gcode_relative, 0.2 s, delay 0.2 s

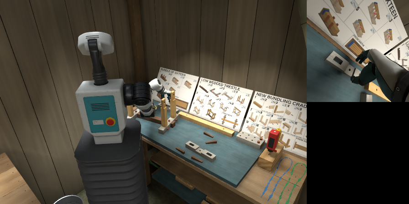R 611 -342 93, -12 -12 -99, 71 -70 0, 52, tips 15 13 124, 23 80 125, 6 80 125, -10 40 66, -21 39 59. Base. Camera -1003 -267 960, 88 2 -47, -1 -100 -7

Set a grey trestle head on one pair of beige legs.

G91 G1 X0.5 Y-1.4 Z-19.8 A-0.3 B0.7 C-0.5 S52.0
